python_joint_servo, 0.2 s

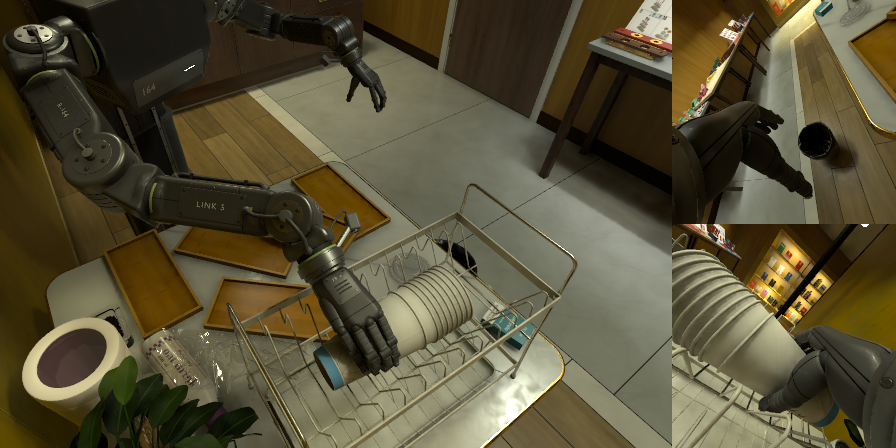R joints 76 25 -69 47 24 -51 63, 790 -288 987, 37 -9 -92, 84 -40 37, 67, tips 13 -2 104, 18 79 105, 3 76 105, -11 75 102, -23 75 92. L joints -33 53 31 124 53 -64 12, 384 419 882, 0 0 -100, -100 0 0, 81, tips 13 10 103, 18 -89 104, 3 -89 105, -11 -90 102, -24 -88 86. Torso joints 719. Base. Camera 900 -555 1509, -37 59 -71, 85 53 0
right.servo_j([1.318, 0.440, -1.207, 0.825, 0.416, -0.882, 1.095])
right.gripper.move(0.067)
right.move_thumb(0.013, -0.002, 0.104)
right.move_index(0.018, 0.079, 0.105)
right.move_middle(0.003, 0.076, 0.105)
right.move_ring(-0.011, 0.075, 0.102)
right.move_little(-0.023, 0.075, 0.092)
left.servo_j([-0.579, 0.923, 0.543, 2.173, 0.923, -1.123, 0.217])
left.gripper.move(0.081)
left.move_thumb(0.013, 0.010, 0.103)
left.move_index(0.018, -0.089, 0.104)
left.move_middle(0.003, -0.089, 0.105)
left.move_ring(-0.011, -0.090, 0.102)
left.move_little(-0.024, -0.088, 0.086)
torso.move(0.719)
base.move(0.000, 0.000, 0.000)

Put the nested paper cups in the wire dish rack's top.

right.servo_j([1.325, 0.444, -1.204, 0.833, 0.421, -0.891, 1.088])
right.gripper.move(0.070)
right.move_thumb(0.013, -0.003, 0.104)
right.move_index(0.018, 0.080, 0.105)
right.move_middle(0.003, 0.079, 0.105)
right.move_ring(-0.011, 0.077, 0.102)
right.move_little(-0.023, 0.078, 0.091)
